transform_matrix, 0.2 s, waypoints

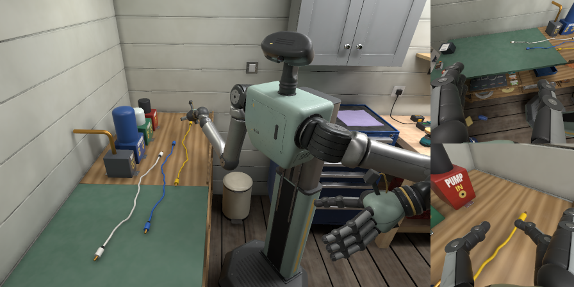R 129 -784 115, 5 -89 -46, -99 -10 7, 43, tips 0 -31 145, 23 102 130, 0 30 146, -23 102 130. L 323 444 398, 70 -51 -50, -64 -75 -14, 126, tips 0 76 145, 23 -74 147, 0 -74 147, -23 -74 147. Base. Camera 741 670 840, -43 -75 -51, -87 49 1
right matrix: 0.108 -0.993 0.054 0.129 -0.453 -0.097 -0.886 -0.784 0.885 0.072 -0.461 0.115; gripper: 0.043; thumb: 0.000 -0.031 0.145; index: 0.023 0.102 0.130; middle: 0.000 0.030 0.146; ring: -0.023 0.102 0.130
left matrix: 0.303 -0.644 0.702 0.323 -0.418 -0.752 -0.510 0.444 0.857 -0.139 -0.497 0.398; gripper: 0.126; thumb: 0.000 0.076 0.145; index: 0.023 -0.074 0.147; middle: 0.000 -0.074 0.147; ring: -0.023 -0.074 0.147
base: 0.000 0.000 0.000

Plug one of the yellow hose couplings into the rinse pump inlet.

right matrix: 0.015 -0.995 -0.094 0.113 -0.533 0.071 -0.843 -0.805 0.846 0.063 -0.530 0.107; index: 0.023 0.103 0.129; middle: 0.000 0.030 0.147; ring: -0.023 0.103 0.129
left matrix: 0.303 -0.644 0.702 0.322 -0.419 -0.752 -0.509 0.444 0.856 -0.140 -0.497 0.398
base: 0.000 0.000 0.001
